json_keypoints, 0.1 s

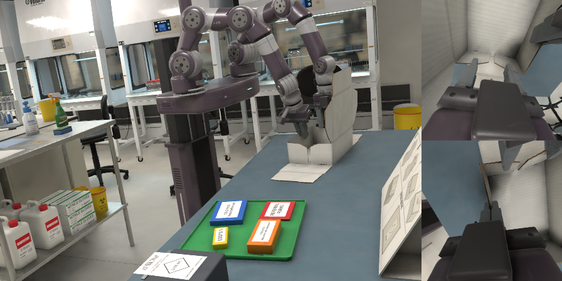R 383 39 68, 0 40 -91, 100 0 0, 6. L 455 122 88, 2 0 -100, -100 -6 -2, 60. Base. Camera 1085 -1358 461, -62 75 -23, 78 60 -14
{"right": {"points": [383.3, -9.1, 177.9, 370.3, 39.4, 68.2, 396.5, 39.5, 68.2]}, "left": {"points": [452.9, 121.9, 207.6, 415.5, 119.5, 86.8, 495.5, 124.1, 88.5]}, "base": [0.0, 0.0, 0.000]}

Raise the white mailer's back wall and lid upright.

{"right": {"points": [384.6, -8.7, 175.6, 352.0, 40.0, 65.8, 418.3, 39.7, 66.0]}, "left": {"points": [454.7, 123.3, 198.4, 414.0, 121.0, 78.4, 495.7, 126.0, 78.5]}, "base": [0.1, 0.0, 0.000]}
